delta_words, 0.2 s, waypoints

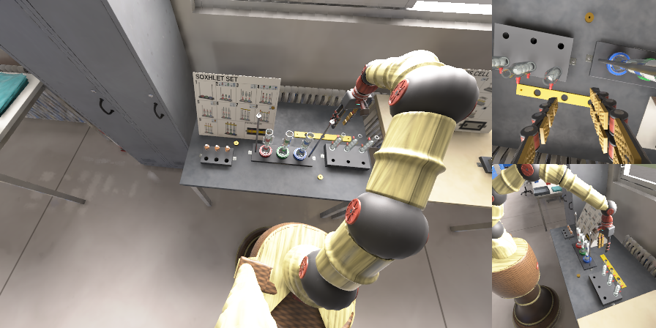R 452 749 563, 0 100 -1, -99 0 -12, 50. Base. Camera 1737, 0 91 41, 100 0 0

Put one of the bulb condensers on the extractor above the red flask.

R right 41 down 12 near 10 cw 10 B500500500
